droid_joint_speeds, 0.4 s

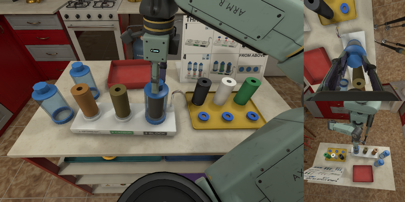R joints 55 113 -54 118 -51 107 -16, 542 72 205, 0 0 -100, -100 -4 0, 40. Torso joints 604. Base. Head 13 48. Camera 233 17 472, 65 15 -74, 22 -98 0

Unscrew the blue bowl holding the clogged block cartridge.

[-0.09, -0.12, 0.06, 0.00, -0.06, 0.12, -1.48, 0.75, 0.000, 0.000, 0.000, 0.000, 0.00, 0.00]
